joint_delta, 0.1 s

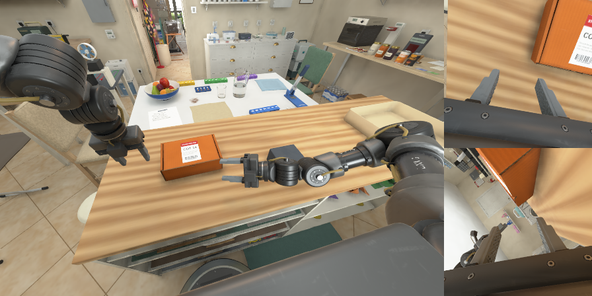R joints 77 57 -122 133 22 -9 -10, 433 -104 103, 41 89 -20, -43 -1 -90, 60. L joints 128 24 -118 119 -64 16 3, 488 176 183, 14 0 -99, 2 -100 0, 60. Torso joints 689. Base. Head -14 46. Camera 128 -19 546, 67 -17 -72, -24 -97 0

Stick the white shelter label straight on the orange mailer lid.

done
